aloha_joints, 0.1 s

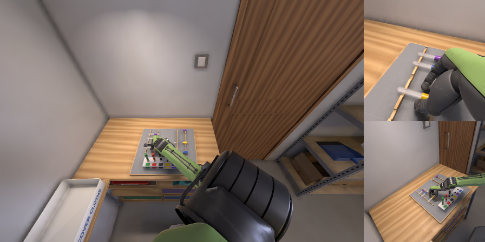R joints 7 18 85 -48 65, 572 -308 43, 38 28 -88, 63 -78 3, 11, tips 15 29 125, 15 65 125, 6 44 74, -10 41 66. Torso joints 800. Base. Head -51 44. Camera 102 -64 759, 45 -56 -69, -78 -63 0
[0.122, 0.308, 1.475, -0.842, 1.132, 0.11, 0.015, 0.029, 0.125, 0.015, 0.065, 0.125, 0.006, 0.044, 0.074, -0.010, 0.041, 0.066, 0.800, 0.000, 0.000, 0.000, -0.888, 0.768]

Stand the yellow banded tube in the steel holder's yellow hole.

[0.127, 0.302, 1.453, -0.826, 1.129, 0.11, 0.015, 0.029, 0.125, 0.015, 0.064, 0.125, 0.006, 0.044, 0.074, -0.010, 0.041, 0.065, 0.800, 0.000, 0.000, 0.000, -0.888, 0.768]
